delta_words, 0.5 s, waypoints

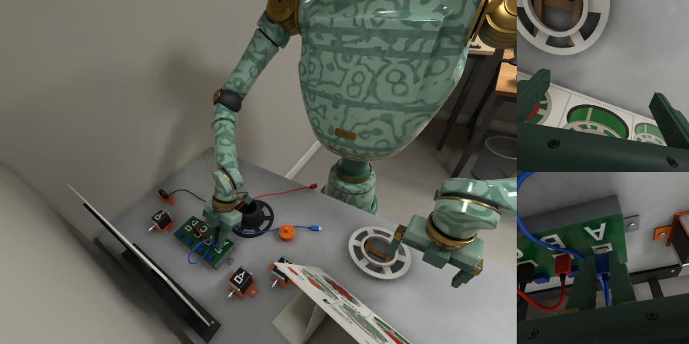R -206 636 384, -30 87 -39, 79 0 -61, 15. L 284 547 241, 0 100 0, 80 0 -60, 110. Base. Camera 697, -9 68 72, 99 13 0

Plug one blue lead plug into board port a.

R left 1 down 15 close 15 L right 0 B500500500
